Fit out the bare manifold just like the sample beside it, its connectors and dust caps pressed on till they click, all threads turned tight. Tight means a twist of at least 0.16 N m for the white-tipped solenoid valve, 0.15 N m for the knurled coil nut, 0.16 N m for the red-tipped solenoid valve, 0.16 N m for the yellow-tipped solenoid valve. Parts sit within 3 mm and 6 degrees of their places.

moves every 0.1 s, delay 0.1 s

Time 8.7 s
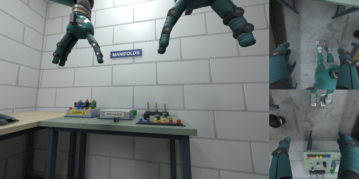C494 R534471286501600500401501510126t500425646i512574647m488574647e603427264 L452466319500600500600500491126t500575645i512426647m488426647e396426274 E506494

hold
B503501500
B509504499
B518508498
B527513497
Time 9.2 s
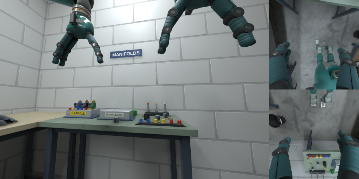C494 R534471286501600500401501510126t500425646i512574647m488574647e603427265 L452466319500600500600500491126t500575645i512426647m488426647e396426275 E506494

B536517497
B543520496
B549522495
B554525494
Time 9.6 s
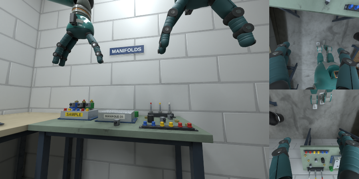C494 R534471286501600500401501510126t500425646i512574647m488574647e603427265 L452466319500600500600500491126t500575645i512426647m488426647e396426275 E506494

B558527494
B560527494
B561528494
B561528494
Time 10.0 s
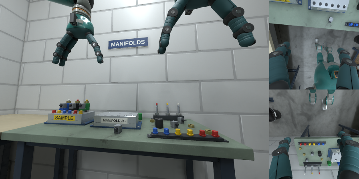C494 R534471286501600500401501510126t500425646i512574647m488574647e603427264 L452466319500600500600500491126t500575645i512426647m488426647e396426274 E506494

B559527494
B556525495
B551524495
B546521495
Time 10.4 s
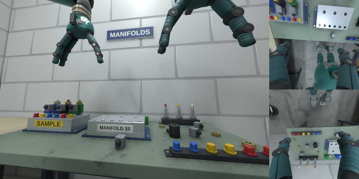C494 R534471287501600500401501510126t500425646i512574647m488574647e603426264 L452466319500600499600500491126t500575645i512426647m488426647e396426274 E506494

B539518496
B531514497
B523511498
B515507499
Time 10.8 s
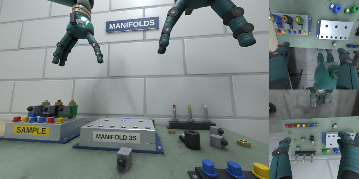C494 R534471287501600500401501510126t500425646i512574647m488574647e603426264 L452466319500600499600500491126t500575645i512426647m488426647e396426274 E506494

hold
hold
hold
hold
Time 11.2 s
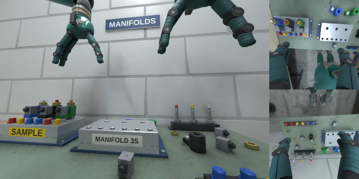C494 R534471286501600500401501510126t500425646i512574647m488574647e603427265 L452466319500600500600500491126t500575645i512426647m488426647e396426275 E506494

hold
hold
hold
hold
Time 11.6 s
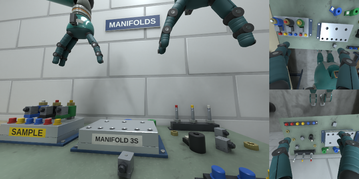C494 R534471286501600500401501510126t500425646i512574647m488574647e603427264 L452466319500600500600500491126t500575645i512426647m488426647e396426274 E506494

R500503500e500515511 L500504500e498514509
R500510501499500500500e498543530 L500511501499500500500e497541525
R500517502e494561539 L500517503e499559534
R501515502e490557535 L499515502e502550526
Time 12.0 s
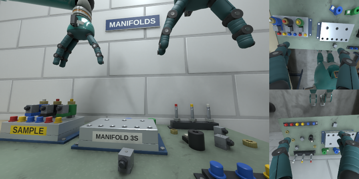C494 R534472287501600499401501510126t500425646i512574647m488574647e603432271 L453467319500600499600500491126t500575645i512426647m488426647e395432280 E506494

R501506499e489539524 L499505498501500500500e501524511
R500499497501500500500e493518512
L500497498
hold
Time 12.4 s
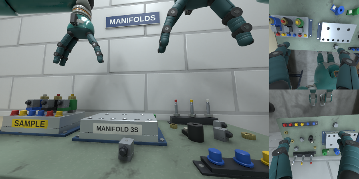C494 R534470287500600500401500511126t500425646i512574647m488574647e599446282 L452465319500600500600500491126t500575645i512426647m488426647e395441287 E506494

L501501501
E500530
hold
hold
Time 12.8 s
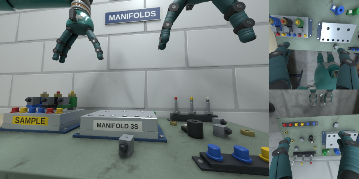C498 R534468287501600500401501510126t500425646i512574647m488574647e599444282 L453463319500600500600500491126t500575645i512426647m488426647e396439287 E506498

hold
hold
hold
R500500500500499500500t500501500i500499500m500499500 L499500500t500499500i500501500m500501500
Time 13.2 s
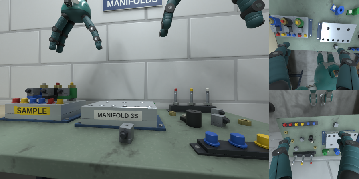C500 R534468287501600500401501510126t500425646i512574647m488574647e599444282 L453462319500600499600500491126t500575645i512426647m488426647e396438286 E506500

R503502500500497500500t500509500i500491500m500491500 L493500501t500491500i500509500m500509500e495497494
R506504499500495500500t500512500i500488500m500488500e508499494 L485501502t500488500i500512500m500512500e489494487
R512506498500490500500t500511500i500489500m500489500e516497488 L471501504t500489500i500511500m500511500e482493479
R518509497500484500500t500508499i500490499m500490499e522498484 L459501506t500492500i500511500m500511500e477495474
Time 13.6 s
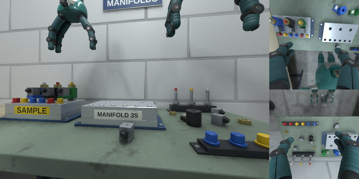C500 R537469286501600500400501501108t500437646i512562647m488562647e602443279 L446463320500600499600500491109t500564646i512438647m488438647e391436281 E506500

R525513497500478500500t500506500i500489500m500489500e529499477 L450502508t500493500i500511500m500511500e475502474
R530515497500473500500t500506500i500489500m500489500e533498469 L447503509501500500500t500494500i500511500m500511500e477507478
R533517496500470500500t500506500i500488500m500488500e534498464 L447503508t500494500i500511500m500511500
R535518496500469500500t500507500i500489500m500489500e532502463 L449503507t500494500i500511500m500511500
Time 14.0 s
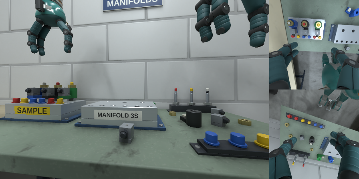C500 R547475285501600500405501469090t500443646i512551647m488551647e612443271 L426464323500600500600500491090t500556646i512449647m488449647e383437273 E506500

R535518496500468500500t500508500i500489500m500489500e529509466 L460506506t500493500i500511500m500511500
R535519497500468500500t500509500i500488500m500488500 L474509504t500492500i500511500m500511500
R535518497501468500500t500509500i500488500m500488500 L487513503t500491500i500512500m500512500
R535518497501468500500t500509500i500488500m500488500 L496514501500500500500t500491500i500505500m500505500
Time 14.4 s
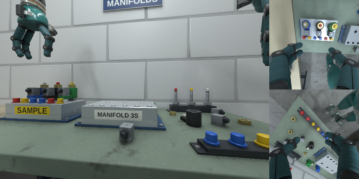C500 R565484283500600500434500425063t500454646i512535647m488535647e628447251 L410468325500600500600500491066t500547646i512464647m488464647e377441266 E506500

R535518496500468500500t500508500i500488500m500488500 L500509500t500491500i500505500m500505500
R534518497500469500500t500511500i500487500m500487500 Lt500490500
R530520497500472500500t500512500i500494500m500494500 Lt500498499i500504499m500504499
R525522497501476499500t500512500i500495500m500495500 Lt500489498i500511498m500511498
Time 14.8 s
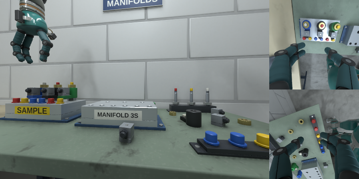C500 R579492281500600500474500403038t500466646i512522647m488522647e635450234 L410470325500600500600500490051t500537646i512469647m488469647e376442266 E506500

R516525498501484499500t500513500 Lt500498500i500501500m500501500
R508528500500492500500t500504499i500495499m500495499 Lt500489498i500506499m500506499
R503527501t500511496i500490497m500490497 Lt500500501i500496501m500496501
R500524500t500504499i500498499m500498499
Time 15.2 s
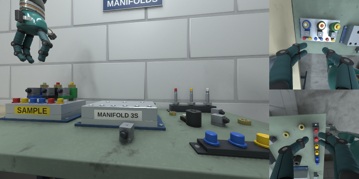C500 R584504281500600500490500401021t500477645i512516646m488516646e636450228 L410470325500600500600500491038t500529645i512474646m488474646e376442266 E506500

R499517500t500510497i500495498m500495498 Lt500503501
R500509500t500499502i500505502m500505502
R500504500
R500502500
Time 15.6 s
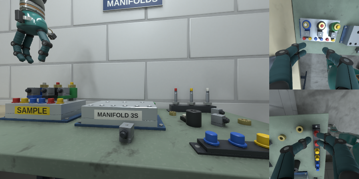C500 R584509281500600500490500401018t500482645i512517646m488517646e636450228 L410470325500600500600500491044t500532646i512470647m488470647e376442266 E506500

Ri500502500m500502500
hold
hold
R500506497
R500513495t500504500i500496500m500496500
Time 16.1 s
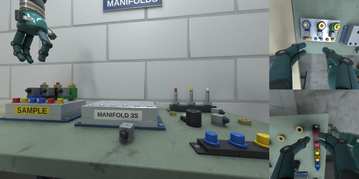C500 R584510280500600500490500401021t500480646i512519646m488519646e636450227 L410470325500600500600500491044t500532646i512470647m488470647e376442266 E506500

R501516496t500505500i500495500m500495500
R501515499t500505500
R500509500t500505500i500495500m500495500
Rt500505500i500495500m500495500
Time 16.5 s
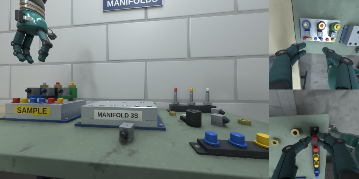C500 R584516279500600500490500401011t500486646i512514647m488514647e636451227 L410470325500600500600500491044t500532646i512470647m488470647e376442266 E506500

Rt500505500i500495500m500495500
R500500500t500500499i500495500m500500499
Rt500503498i500498499m500498499
Rt500507497i500497498m500495498
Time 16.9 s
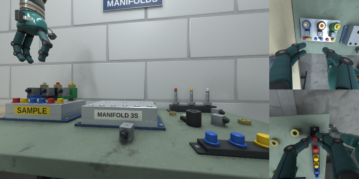C500 R584516279500600500490500401008t500487646i512511647m488513647e636451227 L410470325500600500600500491044t500532646i512470647m488470647e376442266 E506500

Rt500509497i500496498m500493498
R500499500t500507497i500496498m500495498
R500495500t500506498m500494498
R500490500
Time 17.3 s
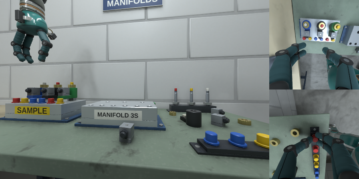C500 R584515279500600500490500401006t500489645i512511647m488512647e636451227 L410470325500600500600500491044t500532646i512470647m488470647e376442266 E506500

R500488500i500495498
R500488499
R500492500
R500498500t500507497
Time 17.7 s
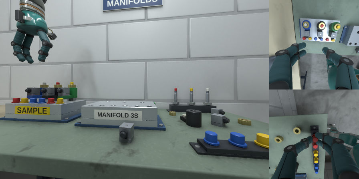C500 R584510279500600500489500401006t500488645i512511646m488512647e636450226 L410470325500600500600500491044t500532646i512470647m488470647e376442266 E506500

hold
Rm500493498
R499499500t500509496i500493497m500491497
R498492501t500516492i500487494m500486494
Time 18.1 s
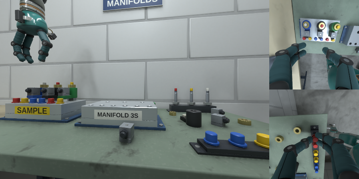C500 R584510279500600500489500401005t500489645i512511646m488512647e636450226 L410470325500600500600500491044t500532646i512470647m488470647e376442266 E506500

R494486502t500523487i500482491m500480490
R480485505t500523487i500482492m500479490
R464487510t500523487i500485493m500478489e493512547
R452491514e484514564
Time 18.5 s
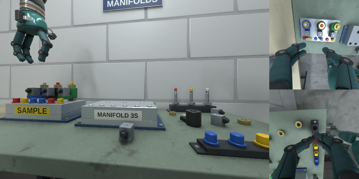C500 R575504282500600500489500401001t500491644i512507645m488512647e635453238 L410470325500600500600500491044t500532646i512470647m488470647e376442266 E506500

R445493516e474513571
R443495515e464511570
R442494515e458507564
R442494516500499500500e453502557
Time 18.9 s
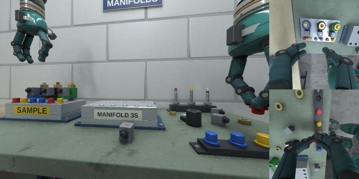C500 R554502288500600500489500401001t500491644i512507645m488512647e625457261 L410470325500600500600500491044t500532646i512470647m488470647e376442266 E506500

R442495516e450499549
R443495516500500500500m500477488e446497542
R443494516e446497535
R442494515t500523487m500476488e445496529
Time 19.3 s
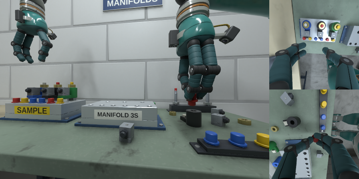C500 R525499296501600500490500401001t500491644i512507645m488512647e597456287 L410470325500600500600500491044t500532646i512470647m488470647e376442266 E506500

R442495515e444495523
R442495516e444495518
R442494517e444492512
R443495516e444492508
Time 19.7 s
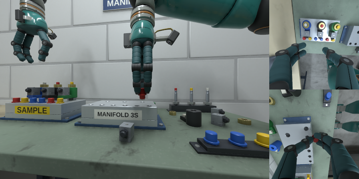C500 R500496303501600499490500401001t500491644i512507645m488512647e571453295 L410470325500600500600500491044t500532646i512470647m488470647e376442266 E506500

R443494516
R445495515
R450495514
R463502511
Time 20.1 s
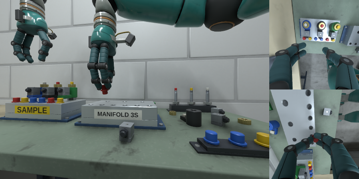C500 R476494310501600500490500401001t500491644i512507645m488512647e546451295 L410470325500600500600500491044t500532646i512470647m488470647e377442266 E506500

R476509507
R489514504
R497515502m500475487
R501510501
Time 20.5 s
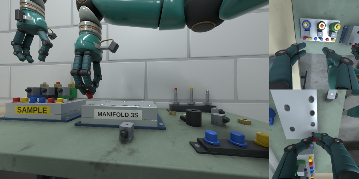C500 R469498312501600500490500401001t500491644i512507645m488512647e539453294 L410470325500600500600500491044t500532646i512470647m488470647e376442266 E506500

R501504500
hold
hold
hold
R501503503
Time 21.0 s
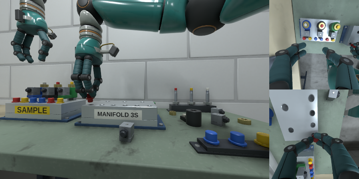C500 R469500312500600500490500401001t500491644i512507645m488512647e540455294 L410470325500600500600500491044t500532646i512470647m488470647e376442266 E506500

R501506505
R501509505e502501500
R501511502 Le500498499
R501512500t500522488i500487494m500475486
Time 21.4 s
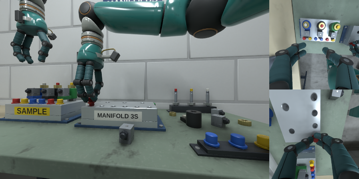C500 R470504313500600500490500401001t500491644i512507645m488512647e540457294 L410470325500600500600500491044t500532646i512470647m488470647e376442266 E506500

R501516501t500523487i500484493m500479490
R501519502
R501522502
R501516503
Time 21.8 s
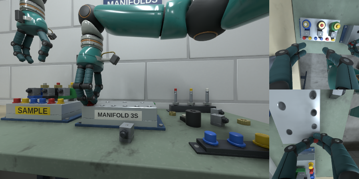C500 R469506313499600500490500401000t500492643i512504643m488513646e541458295 L410470325500600500600500491044t500532646i512470647m488470647e376442266 E506500

R501514502
R501510502
R501505501
R501501501
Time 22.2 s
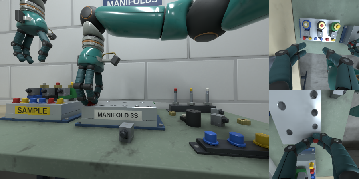C500 R470506313499600499490499401000t500491644i512504643m488514647e541458295 L410470325500600500600500491044t500532646i512470647m488470647e376442266 E506500

R501497500
R501496500
Ri500489494m500475489
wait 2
Rt500518491i500492496m500481492
